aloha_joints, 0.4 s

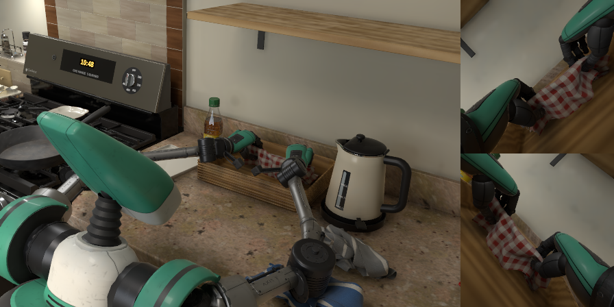R joints 108 30 -78 69 -141 29 -142, 838 -89 976, 67 12 -73, 67 33 67, 1, tips 17 42 124, 21 59 126, 4 57 124, -12 52 122, -27 54 109. L joints 116 25 -90 70 27 -36 63, 836 54 977, 68 -8 -73, -70 23 -68, 4, tips 18 -38 124, 20 -60 125, 4 -55 123, -13 -53 122, -27 -57 110. Torso joints 101. Base. Camera -435 -627 1638, 77 47 -42, 54 -84 4
[2.016, 0.433, -1.578, 1.213, 0.478, -0.628, 1.100, 0.05, 0.018, -0.038, 0.124, 0.020, -0.060, 0.125, 0.004, -0.055, 0.123, -0.013, -0.053, 0.122, -0.027, -0.057, 0.110, 1.891, 0.520, -1.368, 1.207, -2.462, 0.513, -2.476, 0.01, 0.017, 0.042, 0.124, 0.021, 0.059, 0.126, 0.004, 0.057, 0.124, -0.012, 0.052, 0.122, -0.027, 0.054, 0.109, 0.101, 0.000, 0.000, 0.000]

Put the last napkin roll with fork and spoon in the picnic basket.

[2.020, 0.452, -1.582, 1.251, 0.536, -0.657, 1.076, 0.00, 0.017, -0.056, 0.117, 0.020, -0.048, 0.122, 0.004, -0.054, 0.123, -0.013, -0.053, 0.122, -0.028, -0.055, 0.109, 1.899, 0.539, -1.380, 1.241, -2.404, 0.555, -2.495, 0.00, 0.017, 0.053, 0.119, 0.020, 0.049, 0.122, 0.004, 0.055, 0.123, -0.012, 0.053, 0.122, -0.027, 0.055, 0.109, 0.101, 0.000, 0.000, 0.000]
